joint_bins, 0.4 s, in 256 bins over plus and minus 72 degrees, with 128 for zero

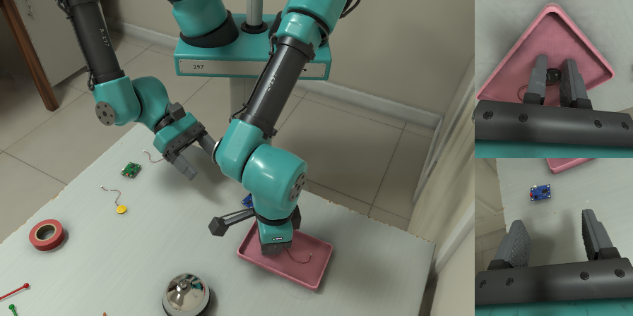R joints 5 47 107 103 35 20, 622 -82 73, 52 72 -47, 81 -59 -1, 63. L joints -15 68 67 -25 53 -49, 773 63 17, 1 0 -100, -98 -18 0, 19. Camera 1184 35 666, -70 -6 -71, -7 100 -1

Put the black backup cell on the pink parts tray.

128 128 128 128 128 128 172 128 128 128 129 127 127 93
